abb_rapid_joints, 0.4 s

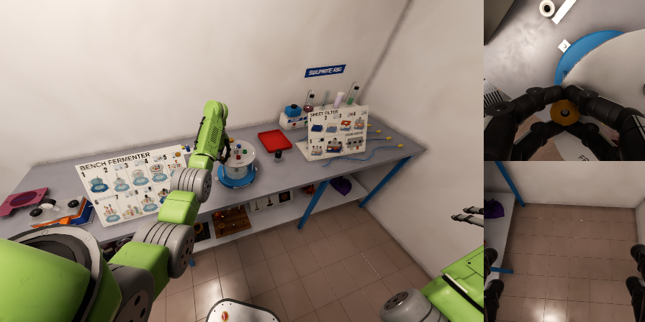R joints 49 -4 74 67 130 129 -132, 424 -613 1119, 33 -47 -82, -82 -57 0, 126, tips 18 -74 147, 18 74 147, -18 74 147, -18 -74 147. L joints 4 44 33 33 125 141 -78, 671 238 1008, 0 0 -100, 94 -34 0, 0, tips 19 7 145, 18 -8 145, -18 -6 144, -18 8 145. Torso joints 729. Base. Camera 115 15 1579, 69 15 -70, 21 -98 0
T_ROB_R: MoveAbsJ [48.9,-3.5,74.2,66.8,130.4,128.6,-131.7], vmax, fine, tool0;
T_ROB_R: g_MoveTo 126.1;
T_ROB_R: Set_thumb [18.4,-73.9,146.7];
T_ROB_R: Set_index [18.4,73.7,146.7];
T_ROB_R: Set_middle [-18.4,73.7,146.7];
T_ROB_R: Set_ring [-18.4,-73.7,146.7];
T_ROB_L: MoveAbsJ [4.1,44.3,32.8,32.6,125.3,141.1,-78.5], vmax, fine, tool0;
T_ROB_L: g_MoveTo 0.0;
T_ROB_L: Set_thumb [19.0,6.7,144.8];
T_ROB_L: Set_index [18.4,-7.5,144.9];
T_ROB_L: Set_middle [-18.4,-5.7,144.0];
T_ROB_L: Set_ring [-18.4,7.5,144.8];
Set_torso [729.4];
Set_base [0.0,0.0,0.0];

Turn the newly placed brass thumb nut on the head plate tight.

T_ROB_R: Set_thumb [18.4,-73.8,146.7];
T_ROB_R: Set_index [18.4,73.6,146.7];
T_ROB_R: Set_middle [-18.4,73.6,146.7];
T_ROB_R: Set_ring [-18.4,-73.6,146.7];
T_ROB_L: MoveAbsJ [4.1,42.7,41.5,22.3,129.8,134.7,-129.0], vmax, fine, tool0;
T_ROB_L: Set_thumb [18.1,3.6,143.4];
T_ROB_L: Set_index [18.4,-1.3,142.1];
T_ROB_L: Set_middle [-18.4,-1.3,142.2];
T_ROB_L: Set_ring [-18.4,1.6,142.6];
Set_base [0.0,0.1,0.0];
